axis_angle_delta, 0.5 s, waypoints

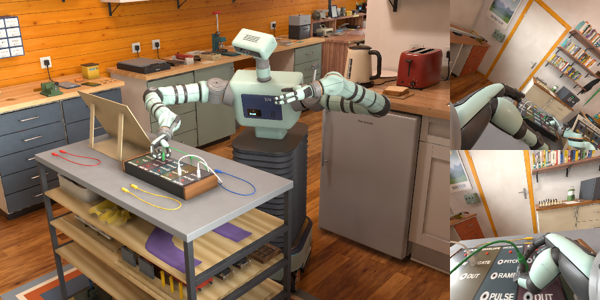R 694 -223 71, 51 62 -59, 77 -64 -1, 2, tips 15 28 90, 16 48 91, 5 38 52. L 516 187 301, -3 -98 -17, -99 0 13, 81, tips 13 10 103, 18 -89 104, 3 -89 105. Base. Camera 2206 635 748, -87 -35 -35, -36 93 -4

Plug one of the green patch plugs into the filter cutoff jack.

right position: -0.2 -0.1 -0.6; rotation: -0.69 -0.72 -0.02 2.2; gripper: 0.0; thumb: 0.1 0.8 -0.3; index: 0.1 -0.7 -0.4; middle: 0.0 0.0 0.0
left position: 0.0 0.0 0.0
